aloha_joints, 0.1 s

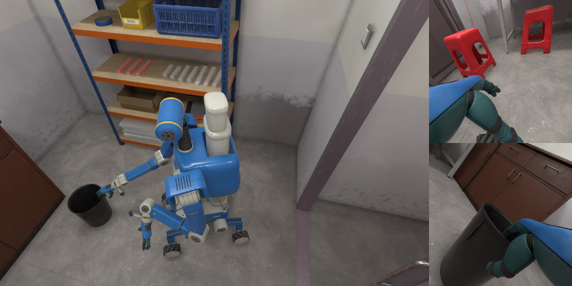R joints 21 11 -14 56 -9 -17 28, 683 -197 239, 36 1 -93, 93 4 36, 45, tips 15 17 124, 21 77 125, 4 77 125. L joints -9 13 -31 124 -31 -114 133, 378 215 364, 43 -3 -90, 25 -96 15, 96, tips 15 12 123, 21 -106 124, 4 -106 125. Torso joints 204. Base. Camera 45 805 1733, -12 -67 -73, -98 19 -1
[-0.151, 0.232, -0.547, 2.170, -0.542, -1.992, 2.317, 1.00, 0.015, 0.012, 0.123, 0.021, -0.106, 0.124, 0.004, -0.106, 0.125, 0.369, 0.189, -0.239, 0.974, -0.153, -0.304, 0.497, 0.47, 0.015, 0.017, 0.124, 0.021, 0.077, 0.125, 0.004, 0.077, 0.125, 0.204, 0.000, 0.000, 0.000]

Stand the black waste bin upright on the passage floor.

[-0.152, 0.232, -0.547, 2.170, -0.542, -1.991, 2.317, 1.00, 0.015, 0.012, 0.123, 0.021, -0.106, 0.124, 0.004, -0.106, 0.125, 0.413, 0.143, -0.183, 0.823, -0.222, -0.203, 0.508, 0.47, 0.015, 0.017, 0.124, 0.021, 0.077, 0.125, 0.004, 0.077, 0.125, 0.204, 0.000, 0.000, 0.000]
